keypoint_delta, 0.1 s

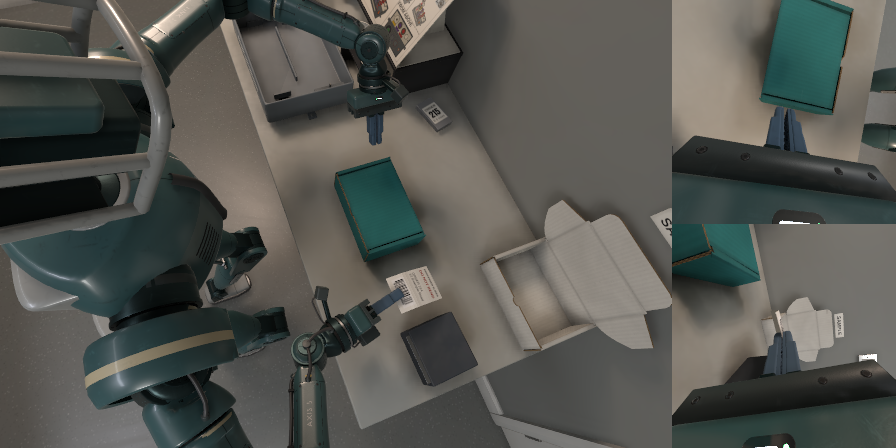R 173 750 126, 83 12 54, 9 -99 8, 0. L 142 742 491, 15 87 -46, -94 -2 -34, 3. Base. Camera 1682, 6 94 35, 100 -7 0

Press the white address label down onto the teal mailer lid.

R488503559502500497502500497 L501501501496500498504500500 B500500500
